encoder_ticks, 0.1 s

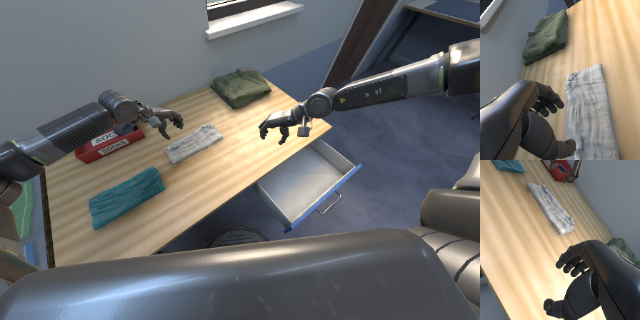R joints 118 43 -147 109 -63 13 158, 445 -173 942, 0 0 -100, 53 85 0, 52, tips 15 13 124, 21 80 125, 4 81 125, -12 80 122, -27 83 109. L joints 68 52 -77 95 72 -49 8, 532 213 932, 0 0 -100, -81 58 0, 52, tips 15 -13 124, 21 -80 125, 4 -80 126, -13 -81 121, -28 -82 110. Torso joints 348. Base. Head -6 58. Camera 66 -8 1425, 52 -6 -85, -10 -99 0
3396,2542,378,3286,1337,2201,3850,52,15,13,124,21,80,125,4,81,125,-12,80,122,-27,83,109,2827,2644,1171,3126,2864,1489,2134,52,15,-13,124,21,-80,125,4,-80,126,-13,-81,121,-28,-82,110,348,0,0,2048,1980,2704

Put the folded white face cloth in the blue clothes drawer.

3397,2541,376,3287,1336,2200,3851,53,15,13,124,21,81,125,4,81,125,-12,81,122,-27,83,109,2826,2645,1171,3127,2864,1489,2134,52,15,-13,124,21,-80,125,4,-80,126,-13,-80,121,-28,-82,110,348,4,6,2127,1981,2703
